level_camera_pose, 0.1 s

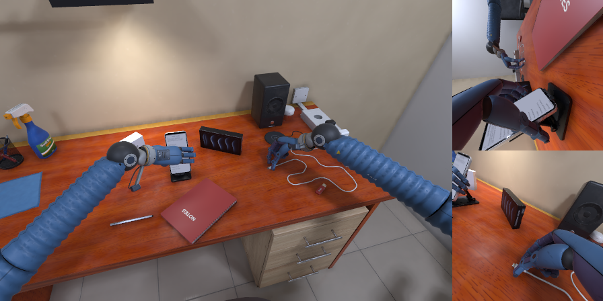R 186 649 650, -40 91 -14, -40 -3 91, 5, tips 17 28 144, 15 60 142, 6 35 81, -9 32 70. L -175 606 630, 6 70 71, -99 11 -2, 67, tips 15 -1 147, 23 -88 142, 6 -79 141, -11 -81 137. Camera 667, 1 66 75, 100 -1 0
R547662412460591486460497591005t500500500i500500500m500500500r500500500 L456652408506570571401511498067t500500500i500500500m500500500r500500500

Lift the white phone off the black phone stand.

R547662412460591486460497591004t499494498i499499500m500499500 L456652407506570571401510498053t502470501i498531494m500508498r500505500
